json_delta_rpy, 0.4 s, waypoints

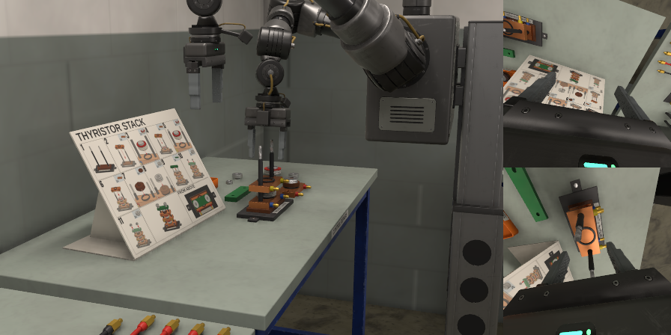R 413 2 153, 0 11 -99, -100 2 0, 70. L 449 311 328, 0 0 -100, 0 100 0, 110. Base. Camera -77 1574 487, 31 -92 -22, -95 -32 0

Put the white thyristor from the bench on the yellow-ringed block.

{"right": {"position": {"x": 7.0, "y": -26.8, "z": 73.0}, "rotation": {"roll": -0.5, "pitch": -0.3, "yaw": -2.6}}, "left": {"position": {"x": -0.1, "y": -0.1, "z": 0.3}}, "base": {"forward": 0.1, "left": 0.0, "turn_left": 0.0}}
